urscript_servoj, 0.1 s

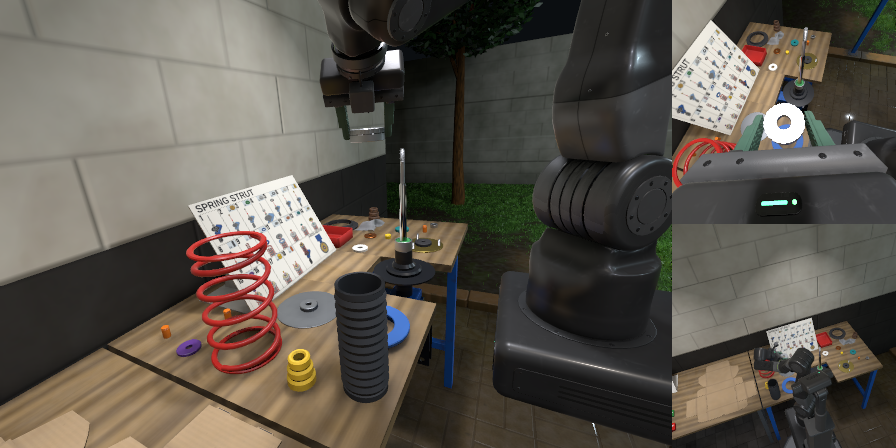R joints -42 7 109 -41 86 -57, 385 31 408, 24 -66 -71, -94 -35 0, 58. Torso joints 518. Base. Camera 171 537 418, 47 -83 -30, -88 -47 -8
servoj([-0.7350, 0.1161, 1.9110, -0.7179, 1.4965, -0.9912])
rq_move(121)
set_torso([0.518])
set_base([0.000, 0.000, 0.0000])

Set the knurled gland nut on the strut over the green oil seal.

servoj([-0.7355, 0.1155, 1.9106, -0.7183, 1.4977, -0.9913])
rq_move(145)
set_base([0.002, -0.060, 0.0019])
